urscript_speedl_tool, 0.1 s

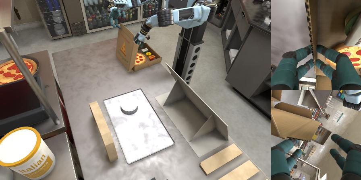R -104 511 1098, 41 16 -90, 48 -87 7, 61, tips 18 -38 131, 19 40 131, -19 40 131, -19 -40 131. L -3 775 1190, -48 86 -15, 46 11 -88, 0, tips 18 6 129, 19 -6 130, -19 -8 130, -19 4 129. Base. Camera 811, 0 73 68, 100 0 0

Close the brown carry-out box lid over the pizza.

speedl(in_tool([0.185, 0.066, 0.094, -0.23, 0.96, -0.52]), a=5) # right
rq_move(114) # right
set_thumb([0.000, 0.000, 0.000]) # right
set_index([0.000, 0.000, 0.000]) # right
set_middle([0.000, 0.000, 0.000]) # right
set_ring([0.000, 0.000, 0.000]) # right
speedl(in_tool([-0.038, -0.001, 0.021, 0.00, 0.00, 0.00]), a=5) # left
rq_move(255) # left
set_thumb([0.000, 0.000, 0.000]) # left
set_index([0.000, 0.000, 0.000]) # left
set_middle([0.000, 0.000, 0.000]) # left
set_ring([0.000, 0.000, 0.000]) # left
set_base([0.000, 0.000, 0.00])
